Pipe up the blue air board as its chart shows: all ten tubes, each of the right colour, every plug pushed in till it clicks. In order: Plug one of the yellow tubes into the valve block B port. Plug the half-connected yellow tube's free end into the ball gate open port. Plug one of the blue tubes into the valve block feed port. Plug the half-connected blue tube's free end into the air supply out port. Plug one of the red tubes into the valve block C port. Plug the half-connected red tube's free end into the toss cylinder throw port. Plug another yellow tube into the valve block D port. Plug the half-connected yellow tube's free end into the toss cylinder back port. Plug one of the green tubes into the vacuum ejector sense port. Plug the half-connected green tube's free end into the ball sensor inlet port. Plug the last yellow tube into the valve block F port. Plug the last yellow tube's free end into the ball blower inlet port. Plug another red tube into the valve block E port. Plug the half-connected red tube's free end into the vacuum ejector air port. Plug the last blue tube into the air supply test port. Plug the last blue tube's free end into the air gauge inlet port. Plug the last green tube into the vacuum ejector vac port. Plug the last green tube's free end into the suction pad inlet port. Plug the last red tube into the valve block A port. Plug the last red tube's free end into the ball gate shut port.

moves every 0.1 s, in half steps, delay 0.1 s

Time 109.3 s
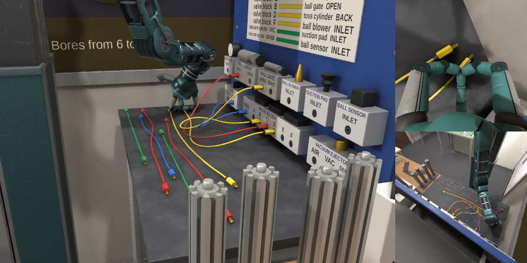C520 R488591572488585551574473561004t500488635i508505634m491505636e471524499

R500448498t500504498i497498499m506497496
R500464500t500505497i497498498m507496495
R500486500t500506497i496498498m508496495
R500498502i496498497m508495494
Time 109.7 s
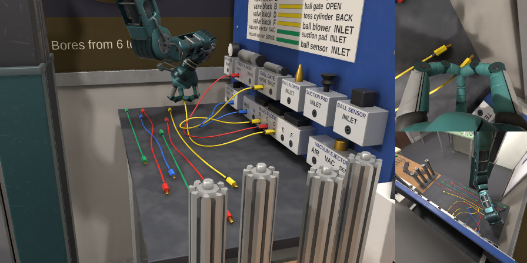C520 R488582572488585551575473561002t500489636i506503633m491505636e471525498

Rt500507496i495497497m509495493
Rt500507495i494497496m510494492
Rt500508495m511494492
R498500500i493496495m512493491
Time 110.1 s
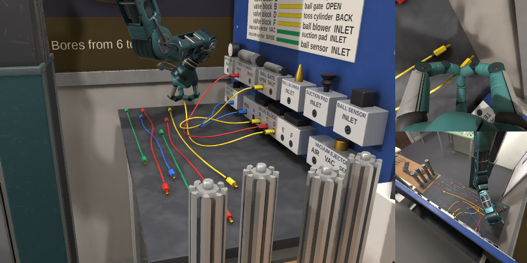C520 R488582572488585551575473561001t500490636i505503633m491505636e471525499

Rt500509494i493496494
R498500500i492495494m513493490
hold
hold
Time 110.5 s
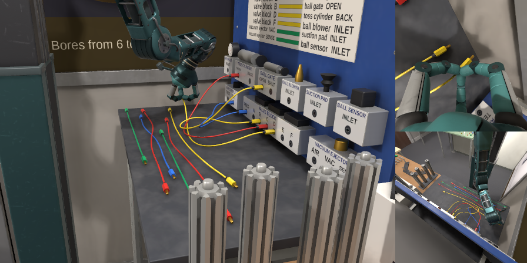C520 R488582572488585551575473561001t500490636i505503634m491505637e471525498

R498492498502510500500t500512492i490494491m515491487
R498482496502520500500t500512491m516491486
R499472490504530500500i489493490m517490486
R499464486504536500500t500513490i488493489m517490485
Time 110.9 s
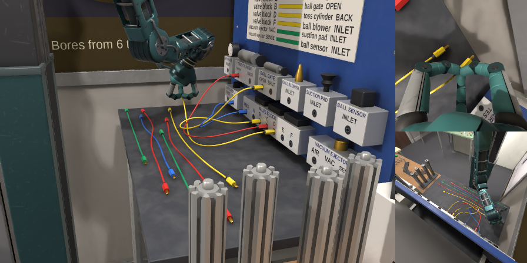C520 R488579571495584554582473551001t500490637i505503634m491505637e468527494

R500456478504538498500i487493489m518490484
R503452472504538498500t500514490
R506452464504538498500t500515489i486492488m519489483
R508452459504540498500t500515488i486492487m520489482
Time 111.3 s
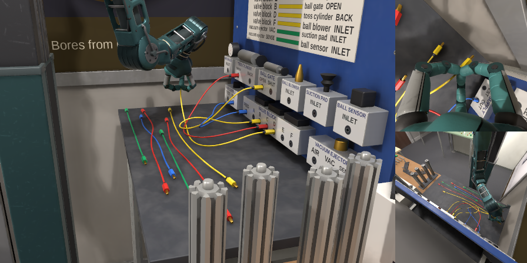C520 R489569565511583555592471525001t500490637i505503634m491505637e462531485

R513452453504540498500t500516488i485491486m521488481
R519454450504540498500t500516487i484491485m521488480
R528458449502540496500t500517486i484490484m522487479
R533464449502540498500m523487478
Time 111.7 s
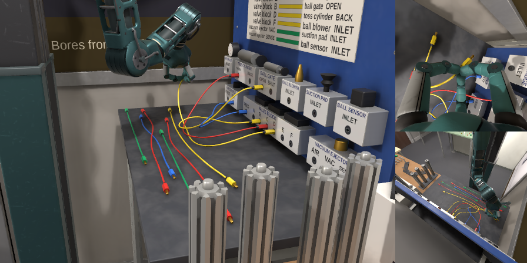C520 R493559555528581551595469497000t500490637i505503634m491505638e457533476

R540470448504540498500m522487479
R544474446504540498500t500516487i484491485m521488480
R546480444502538498500t500515488i485492487m520488482
R550486445502538498500t500515489i486492488m519489483
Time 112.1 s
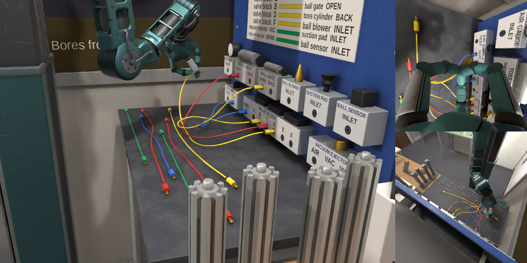C520 R503554543542580543590469469000t500490637i505503634m491505638e453533471

R554494441502540498500
R557502438502540498500t500516487i485491486m520488481
R559510438502540498500t500516487
R561516440502540496500t500515488i486492487m520489482
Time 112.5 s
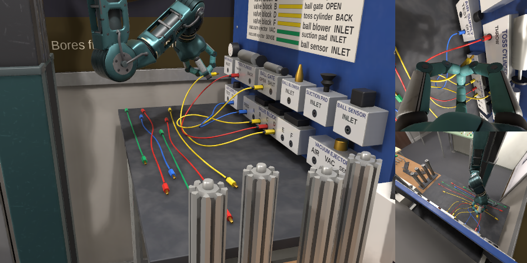C520 R515554530553579531577469444000t500490638i505503635m491505638e450533468

R557518454500536496500t500517486i484491484m521488479
R553516469500532498500t500518485i482490482m523487477
R548510487500528498500t500520483i480489480m525486474
R536506498500522498500t500517486i484491484m522488479
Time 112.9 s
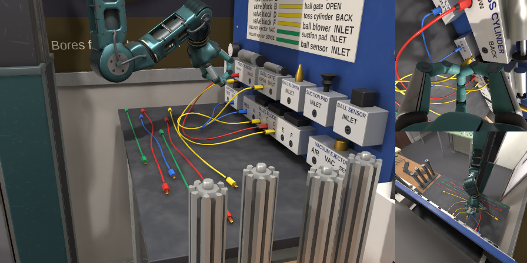C520 R526557522560578518561469427000t500490638i505503635m491505638e451533468

R520502502t500515488i486492487m519489482
hold
R500498498500500498500
hold
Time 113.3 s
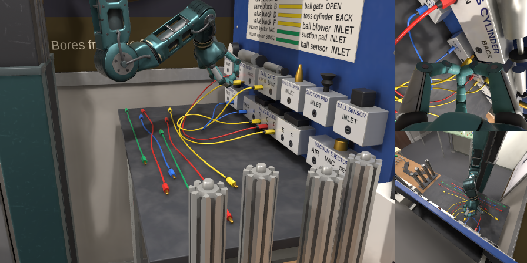C520 R529557522562577515557468424000t500490638i505503635m491505638e452533469

hold
R511496509500496496500
R521492514501492492500
R521496510
